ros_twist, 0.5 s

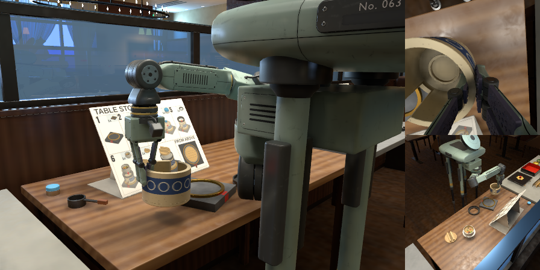R 521 86 130, -1 2 -100, 24 97 2, 9. Base. Camera -129 528 396, 70 -68 -21, -70 -72 0

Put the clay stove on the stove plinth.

twist: {linear: {x: 0.093, y: -0.147, z: 0.010}, angular: {x: 0.00, y: 0.02, z: -1.28}}
gripper: {position: 0.000}
cmd_vel: {linear: {x: 0.000, y: 0.000}, angular: {z: 0.000}}
